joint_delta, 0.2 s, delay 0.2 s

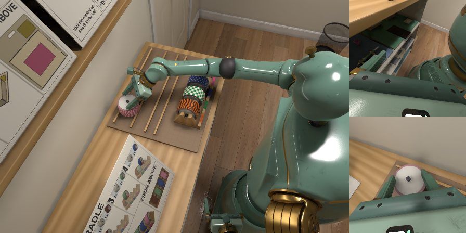R joints 70 17 -50 64 -139 63 -23, 724 -77 943, 58 48 -66, 62 -78 -2, 68. L joints -35 65 -23 132 112 -12 88, 218 160 796, 34 -81 -47, -93 -37 -4, 110. Torso joints 294. Camera 306 414 1823, 19 -47 -86, -94 -35 -1

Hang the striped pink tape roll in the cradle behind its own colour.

R501501500499501501498542
